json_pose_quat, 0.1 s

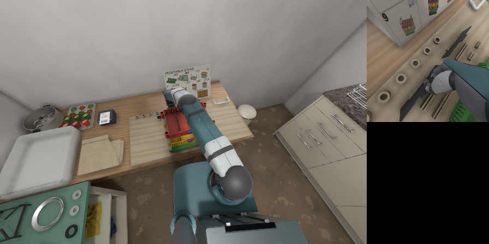R 658 262 54, -12 59 -80, 15 -78 -60, 0, tips 20 56 115, 20 41 64, 5 42 112. Base. Head -4 58. Camera 9 169 935, 53 -3 -84, -6 -100 0
{"arm": {"position": [0.658, 0.262, 0.054], "rotation": [0.315, -0.944, -0.092, 0.032], "gripper": 0.000, "thumb": [0.020, 0.056, 0.115], "index": [0.020, 0.041, 0.064], "middle": [0.005, 0.042, 0.112]}, "base": [0.000, 0.000, 0.000], "head": [-0.064, 1.006]}

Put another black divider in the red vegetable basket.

{"arm": {"position": [0.659, 0.262, 0.062], "rotation": [0.315, -0.944, -0.094, 0.032], "thumb": [0.011, 0.057, 0.113], "index": [0.020, 0.041, 0.065]}}
